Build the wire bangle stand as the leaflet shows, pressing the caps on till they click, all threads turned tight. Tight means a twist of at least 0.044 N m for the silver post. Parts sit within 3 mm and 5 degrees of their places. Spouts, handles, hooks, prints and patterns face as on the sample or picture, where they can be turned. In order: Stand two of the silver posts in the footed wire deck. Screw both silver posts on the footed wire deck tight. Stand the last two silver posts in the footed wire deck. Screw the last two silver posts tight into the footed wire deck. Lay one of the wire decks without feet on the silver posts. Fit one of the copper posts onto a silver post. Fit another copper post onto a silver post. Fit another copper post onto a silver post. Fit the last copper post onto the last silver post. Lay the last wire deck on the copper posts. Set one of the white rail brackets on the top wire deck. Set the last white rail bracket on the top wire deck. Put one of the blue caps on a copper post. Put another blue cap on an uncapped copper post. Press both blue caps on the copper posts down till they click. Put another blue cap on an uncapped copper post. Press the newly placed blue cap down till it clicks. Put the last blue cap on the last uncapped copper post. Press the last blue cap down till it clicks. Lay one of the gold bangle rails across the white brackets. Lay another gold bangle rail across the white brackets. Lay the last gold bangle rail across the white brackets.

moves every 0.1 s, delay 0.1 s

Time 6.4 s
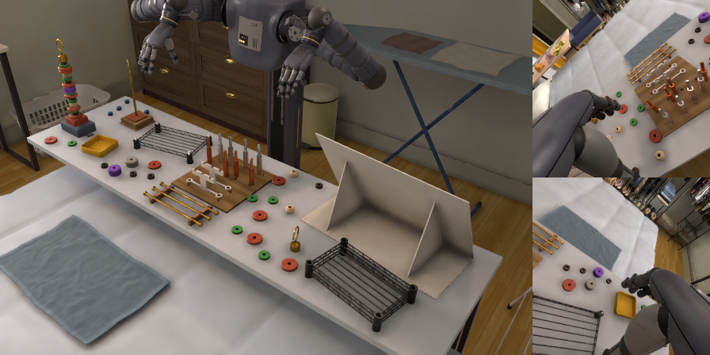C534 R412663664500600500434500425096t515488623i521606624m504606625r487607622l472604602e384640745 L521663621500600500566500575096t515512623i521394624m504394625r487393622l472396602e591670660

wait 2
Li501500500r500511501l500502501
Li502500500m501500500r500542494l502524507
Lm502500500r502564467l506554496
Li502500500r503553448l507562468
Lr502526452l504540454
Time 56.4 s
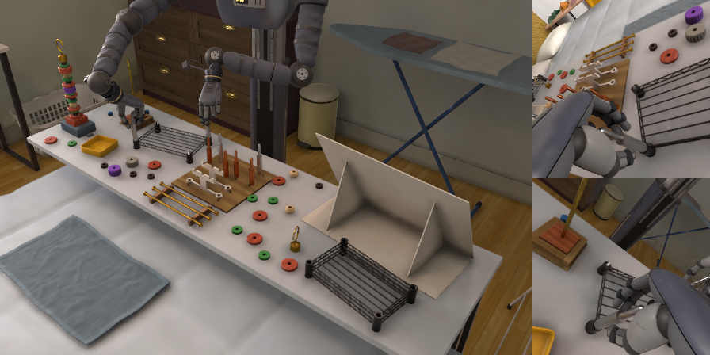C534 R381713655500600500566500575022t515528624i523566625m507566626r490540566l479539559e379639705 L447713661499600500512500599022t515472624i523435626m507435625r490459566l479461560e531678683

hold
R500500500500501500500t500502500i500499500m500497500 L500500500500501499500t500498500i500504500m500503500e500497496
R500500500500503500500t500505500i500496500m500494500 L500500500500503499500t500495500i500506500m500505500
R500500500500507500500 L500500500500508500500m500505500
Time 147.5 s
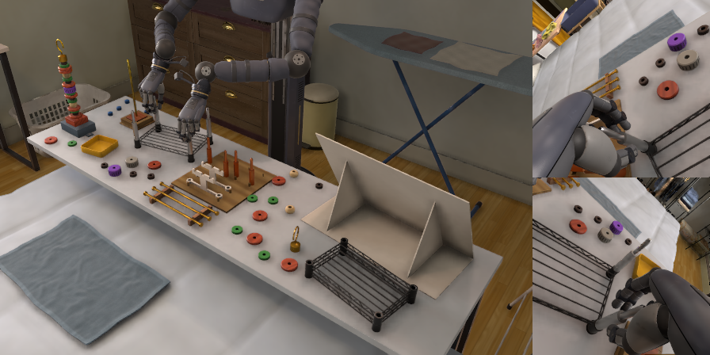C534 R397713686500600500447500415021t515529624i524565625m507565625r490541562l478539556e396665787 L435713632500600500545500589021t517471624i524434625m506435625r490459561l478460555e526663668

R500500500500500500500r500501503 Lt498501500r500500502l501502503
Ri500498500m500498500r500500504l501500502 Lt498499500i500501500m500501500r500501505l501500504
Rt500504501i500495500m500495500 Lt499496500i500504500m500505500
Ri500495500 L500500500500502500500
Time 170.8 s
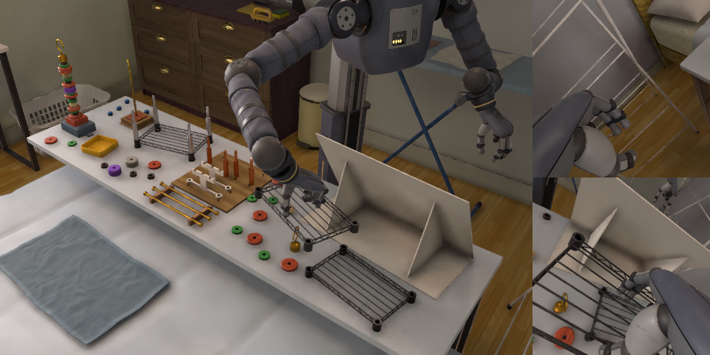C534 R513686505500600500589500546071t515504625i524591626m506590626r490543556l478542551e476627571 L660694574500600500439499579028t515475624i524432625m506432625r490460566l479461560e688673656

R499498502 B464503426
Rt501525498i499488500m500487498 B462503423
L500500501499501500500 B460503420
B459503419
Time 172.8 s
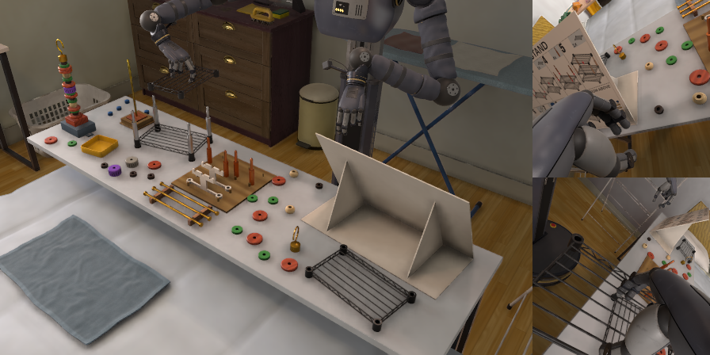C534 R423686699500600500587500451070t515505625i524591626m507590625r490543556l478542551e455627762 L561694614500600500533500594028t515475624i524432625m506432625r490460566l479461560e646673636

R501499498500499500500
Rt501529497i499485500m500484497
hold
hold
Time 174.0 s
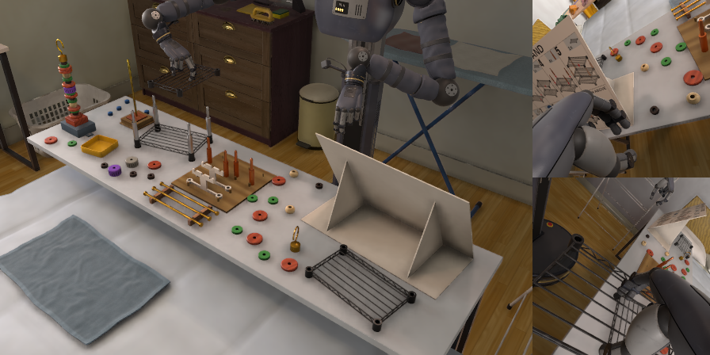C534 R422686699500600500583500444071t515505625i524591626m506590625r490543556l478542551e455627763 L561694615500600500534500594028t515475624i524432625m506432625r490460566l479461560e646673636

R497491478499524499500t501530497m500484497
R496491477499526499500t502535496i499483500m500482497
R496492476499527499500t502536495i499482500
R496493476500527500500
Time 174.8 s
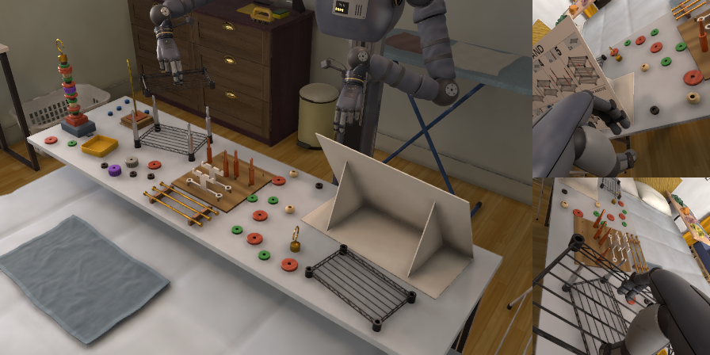C534 R419681681502600499527498404070t515505625i523591626m506590625r490543556l478542551e456624766 L561694615500600500534500594028t515475624i524432625m506432625r490460566l479461560e646673636

R496500476500526499500
R497503476500526499500t501530497i499485500m500484497
R497507477500526500500
R497511478499525500500
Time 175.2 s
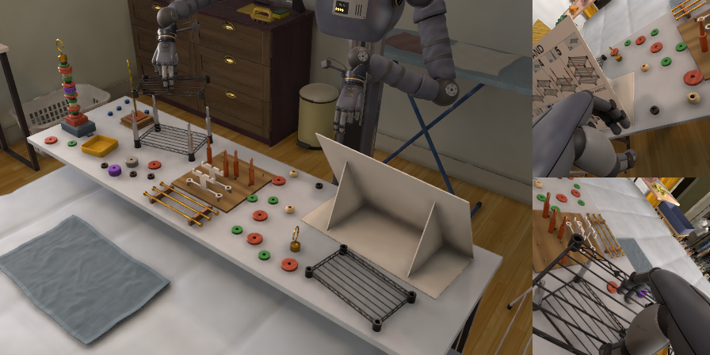C534 R417682669503600498483499401070t515505625i524591626m507590625r490543556l478542551e455626763 L561694615500600500534500594028t515475624i524432625m506432625r490460566l479461560e646673636

R498517484499518499500
R499521490500511499500
R499519496500505500500
R500513499
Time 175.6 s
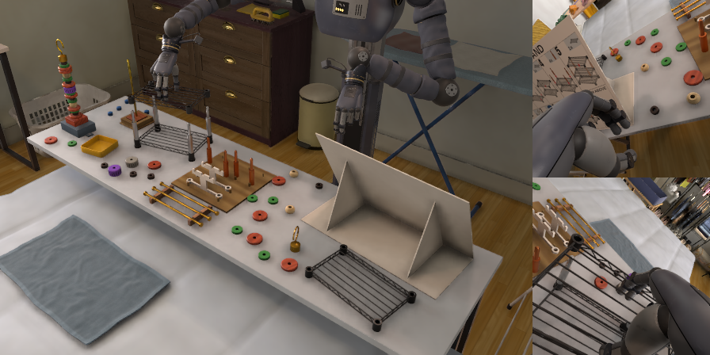C534 R416690663503600497461499408070t515505625i524591626m506590625r490543556l478542551e456633759 L561694614500600500534500594028t515475624i524432625m506432625r490460566l479461560e646673636

R501507501
hold
hold
hold
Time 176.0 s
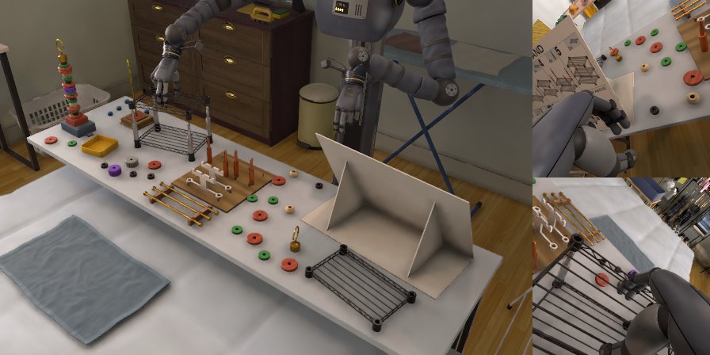C534 R416693663503600497461498408070t515505625i524591626m506590625r490543556l478542551e456634759 L561694615500600500534500594028t515475624i524432625m506432625r490460566l479461560e646673636

hold
R500502500500501501500
R499505499500501502500
R500508499
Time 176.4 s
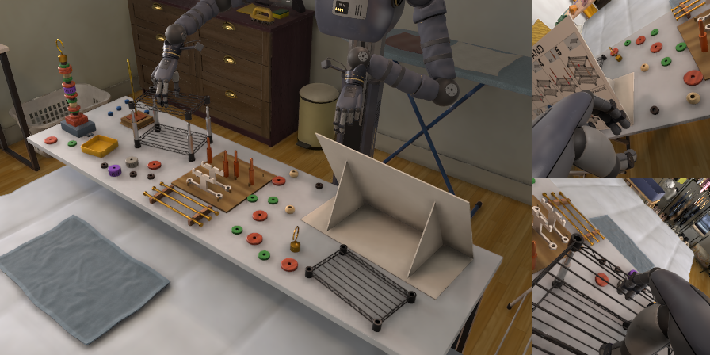C534 R416693663502600497460498408070t515505625i524591626m506590625r490543556l478542551e456634759 L561694615500600500534500594028t515475624i524432625m506432625r490460566l479461560e646673636

R500508499
R501508500
R501506500t502529497m499484497
R500503500
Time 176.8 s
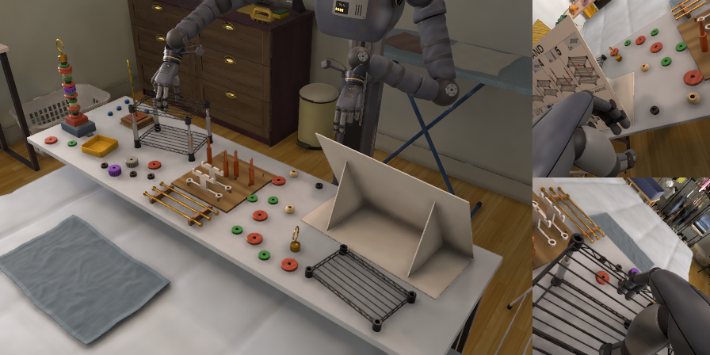C534 R416697663501600497460498408070t515505625i524591626m506590625r490543556l478542551e457636758 L561694614500600500534500594028t515475624i524432625m506432625r490460566l479461560e646673636

R500500500
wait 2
Rt502528497i499486500m499485498
R500500500
R500503500
R500508500t502527498i500487500m500486498
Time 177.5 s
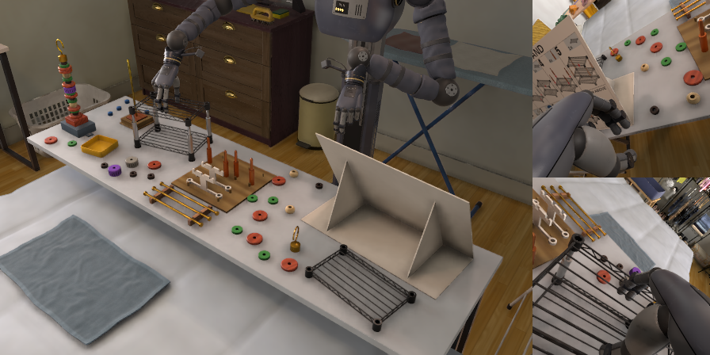C534 R416698662501600497460498408071t515504625i523591626m506590625r490543556l478542551e457637757 L561694615500600500534500594028t515475624i524432625m506432625r490460566l479461560e646673636

R500514500t502525498i500488500m500487498
R500518500t502523499i500489500m500488498
R501515500t502522499m499489498
R501510500t501521499i499490500
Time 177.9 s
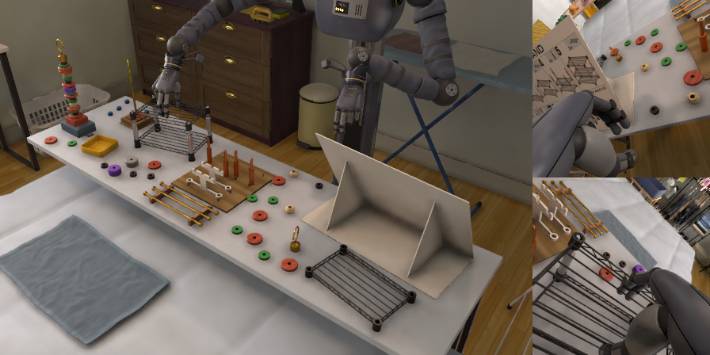C534 R416705662501600497460498408071t515504625i524591626m506590625r490543556l478542551e458640756 L561694615500600500534500594028t515475624i524432625m506432625r490460566l479461560e646673636

R500505500t501520499
Rm499490499
R500500500501501500500t501519500i500491501
R500500500t501518500
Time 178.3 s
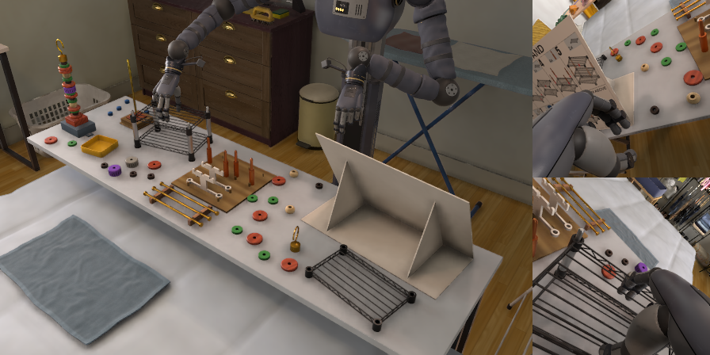C534 R416707662501600497460498408071t515504624i524591625m506590625r490543556l478542551e459641756 L561694615500600500534500594028t515475624i524432625m506432625r490460566l479461560e646673636

Rt501517500m500491499
R500501501500500500500t501514500i499493500m500492499
Rt501505500i500498500m500497500
Rt500499500i500501500m500501500
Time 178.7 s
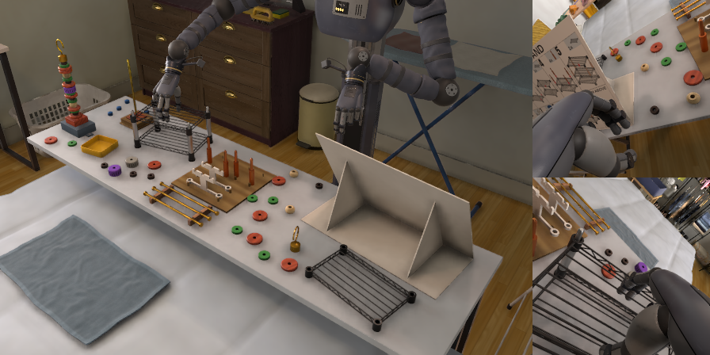C534 R416707663501600497460498408071t515504625i524591626m506590625r490543556l478542551e459641756 L561694615500600500534500594028t515475624i524432625m506432625r490460566l479461560e646673636

R500501500t500498500i500502500m500502500
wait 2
R500500500t500499500
R500495500m499502500
R500489499
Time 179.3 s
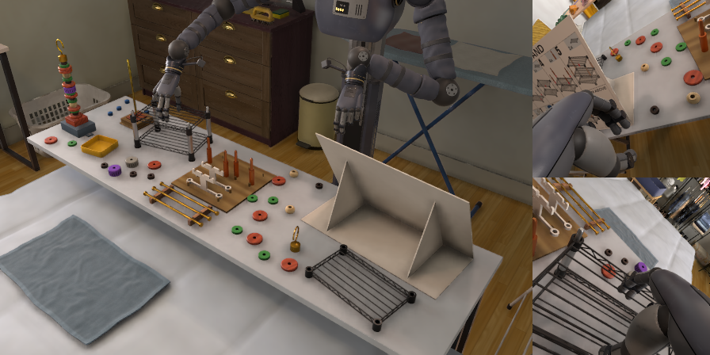C534 R416706663501600497460498408076t515502625i524594626m506593625r490543556l478542551e459641756 L561694615500600500534500594028t515475624i524432625m506432625r490460566l479461560e646673636

R503478496500499500500t500499500
R508470492500498500500i500499500e494486501
R518470481500495500500i500498500r500498502l500499502
R527475470501492500500i500499500m501500500r500497504l501497503
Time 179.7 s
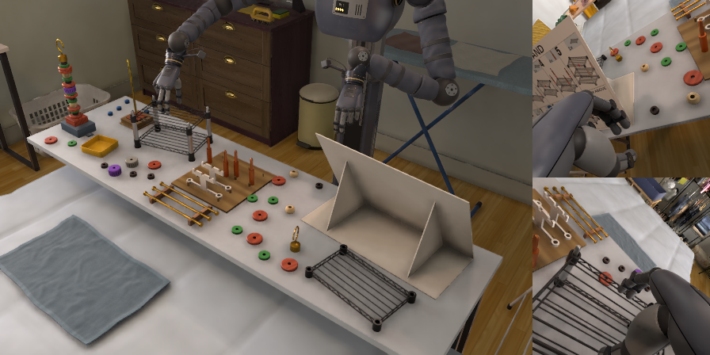C534 R420695659501600497463498407077t515501624i524593626m506593625r490543556l478541551e457637756 L561694615500600500534500594028t515475624i524432625m506432625r490460566l479461560e646673636

R534482462501490500500r500498507l501498505
R536488459500489500500
R538493458500489500500r500499504
R538496458500489501500r500499503l500500502
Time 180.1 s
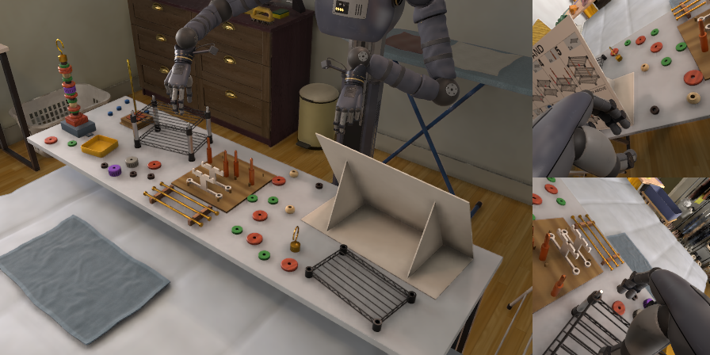C534 R435690642501600498478499403077t515501624i524592626m506593625r490540563l479539556e457643744 L561694614500600500534500594028t515475624i524432625m506432625r490460566l479461560e646673636

R538499458500489501500r500500502
R538502458500489500500r500500502l500500502
R538506459501489500500
R537509459501489500500r500500501l501500502
